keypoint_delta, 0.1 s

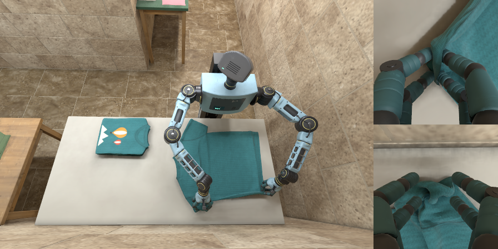R 126 1145 -36, 0 82 -57, -100 0 0, 39, tips 19 -28 131, 19 28 131, -19 28 131, -19 -28 131. L 548 1190 61, -30 91 -30, -71 1 71, 0, tips 19 5 132, 19 -9 132, -19 -8 133, -19 8 133. Base. Camera 1226, 3 91 40, 100 -3 0

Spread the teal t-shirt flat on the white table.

R500518496504499500495499500t500499500i500500500m500500500r500499500 L500500500t500459463i500551439m500551438r500449438
